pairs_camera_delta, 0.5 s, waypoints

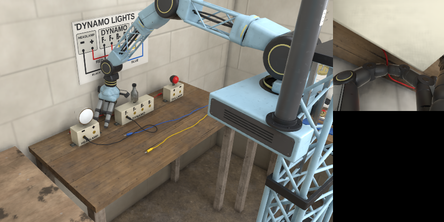R -307 17 1608, -14 85 50, -21 47 -86, 0, tips 0 -13 158, 30 112 167, 0 5 161, -30 110 169. Base. Camera 1692, 3 -87 -50

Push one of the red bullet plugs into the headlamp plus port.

position x=+1 y=-11 z=-7 rotation rx=+0.0 ry=+0.0 rz=-0.1 grip=+1 thumb thumb_x=+0 thumb_y=+10 thumb_z=-6 index index_x=+0 index_y=-15 index_z=+9 middle middle_x=+0 middle_y=-16 middle_z=-10 ring ring_x=+0 ring_y=-13 ring_z=+8 | base forward=+0 left=+0 turn_left=+0.0
